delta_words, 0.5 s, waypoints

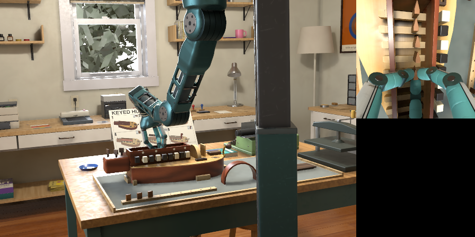R -90 367 1679, 27 95 -13, -15 -9 -98, 7, tips 0 -11 151, 11 6 151, -10 6 152. Base. Camera 503, 0 14 99, 100 3 0

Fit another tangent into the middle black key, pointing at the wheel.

R left 1 down 1 away 1 tipaway 1 cw 1 open 7t500495500i503502500m498501500 B500500500
